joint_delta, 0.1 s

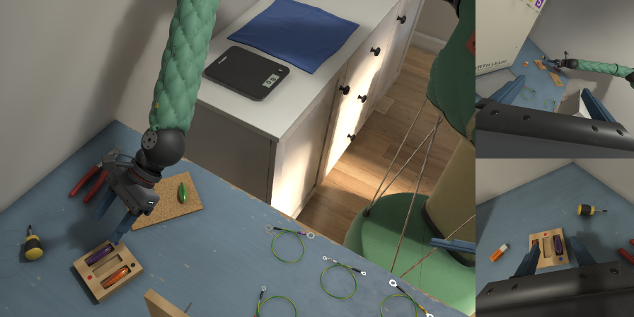R joints 106 21 -130 86 45 -29 -93, 1015 -28 98, 73 25 -64, 32 -95 0, 60. L joints -10 53 28 138 -91 48 13, 587 380 295, 73 -66 -19, -53 -72 44, 110. Torso joints 619. Camera 950 541 910, -24 -60 -76, -93 37 0

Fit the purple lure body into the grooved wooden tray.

R502542539552501460469500 L499499500499500500498500 T501
